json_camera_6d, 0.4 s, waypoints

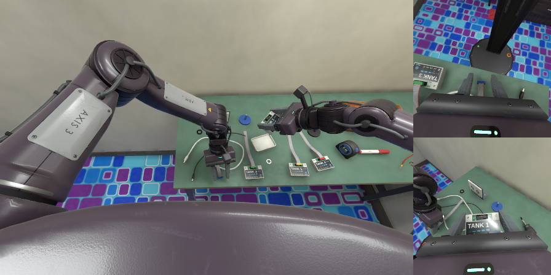R 222 -69 622, -52 -9 85, 66 -67 34, 74. L 58 154 684, 10 88 46, -98 16 -9, 40. Base. Camera 1514, 0 -49 -87
{"right": {"position": [0.222, -0.069, 0.622], "rotation": [-0.537, -0.740, -0.406, 0.664, -0.667, 0.338], "gripper": 0.074}, "left": {"position": [0.058, 0.154, 0.684], "rotation": [0.155, 0.441, -0.884, -0.982, 0.163, -0.091], "gripper": 0.040}, "base": [0.000, 0.000, 0.000]}

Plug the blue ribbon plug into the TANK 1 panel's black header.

{"right": {"position": [0.224, -0.047, 0.591], "rotation": [-0.592, -0.663, -0.458, 0.555, -0.748, 0.365], "gripper": 0.064}, "left": {"position": [0.058, 0.154, 0.684], "rotation": [0.155, 0.441, -0.884, -0.982, 0.163, -0.091], "gripper": 0.040}, "base": [0.000, 0.000, 0.000]}
